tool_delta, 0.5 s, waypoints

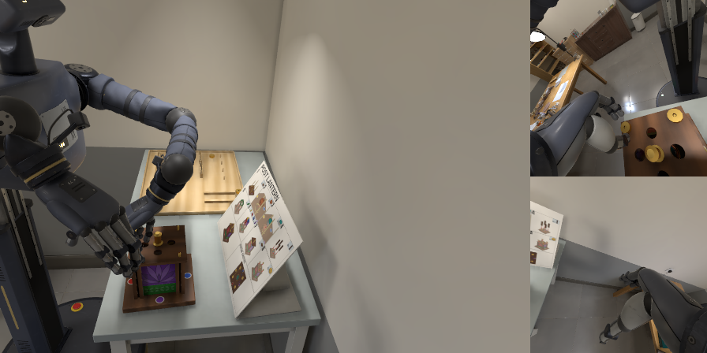R -211 401 416, 0 100 0, 96 0 -27, 96, tips 15 -12 123, 21 106 124, 4 106 125, -13 107 122, -28 104 102. L -259 609 673, 0 100 0, 86 0 50, 34, tips 15 -22 125, 23 -71 126, 6 -71 126, -10 -40 66, -21 -39 59. Base. Camera 817, 6 50 86, 99 -11 0

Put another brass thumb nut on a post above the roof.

R501500500500500500500t500500500 L627591481500500436501t500500500i500500500m500500500r500500500l500500500 B500500500
